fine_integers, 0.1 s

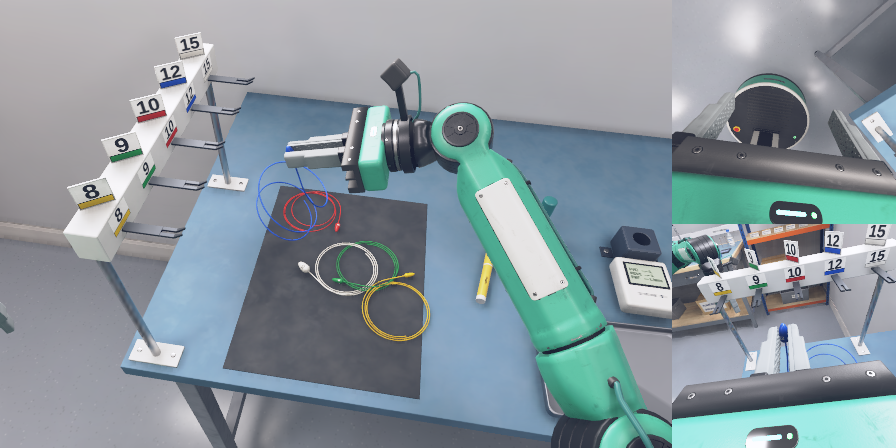R 440 -509 309, 58 77 -26, 80 -60 0, 10. L 500 -25 120, 0 0 -100, 0 -100 0, 110. Camera 0 -321 733, 56 -32 -76, -47 -88 2
44002,-50891,30897,-19108,-9594,-14645,1008,50032,-2457,12042,-31400,6,37,11000

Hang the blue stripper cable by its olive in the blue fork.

44202,-50947,30885,-19109,-9594,-14645,0,50026,-2453,12047,-31410,5,21,11000
